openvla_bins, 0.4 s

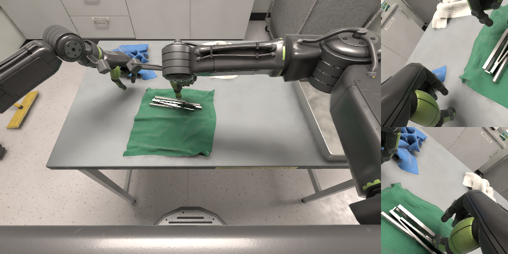R -35 -116 596, 0 53 85, 5 -85 53, 14, tips 15 27 124, 15 67 125, 6 44 74, -10 40 66, -21 39 59. L -212 -150 628, 0 53 85, -63 66 -41, 13, tips 15 -27 124, 15 -67 126, 6 -43 74, -10 -41 66, -22 -39 60. Base. Head 0 58. Camera 1329, 0 -53 -85

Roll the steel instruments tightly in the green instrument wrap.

159 116 133 129 103 86 36 128 128 128 128 128 128 128 128 128 128 128 128 128 128 128 139 127 130 129 136 141 35 128 128 128 128 128 128 128 128 128 128 128 128 128 128 128 128 128 128 128 128
